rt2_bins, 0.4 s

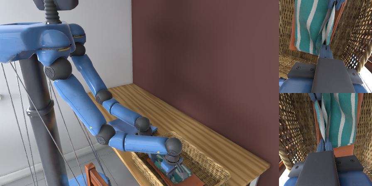R 573 -371 57, 7 23 -97, 86 47 17, 7. L 510 -256 58, 26 -12 -96, -86 -47 -18, 2. Base. Camera 335 -1062 805, 11 91 -39, 99 -12 0

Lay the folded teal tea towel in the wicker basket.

0 124 126 129 128 128 128 211 124 126 129 128 129 128 213 128 128 128
